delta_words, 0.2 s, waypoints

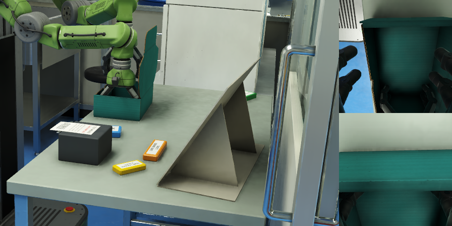R -134 525 1750, 0 100 0, -99 0 14, 91, tips 18 -53 147, 18 54 146, -18 56 146, -18 -52 147. L -141 426 1907, 1 100 0, 98 -1 -19, 101, tips 18 58 147, 18 -58 147, -18 -58 147, -18 58 146. Base. Camera 1342, 2 29 96, 100 -6 0

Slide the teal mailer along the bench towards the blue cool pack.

R left 2 down 16 near 17 tipaway 0 close 15t501499500i500492502m500492501r500505502 L right 1 down 1 near 1 tipaway 0t500500499i500500500m500500500r500500500 B500500500
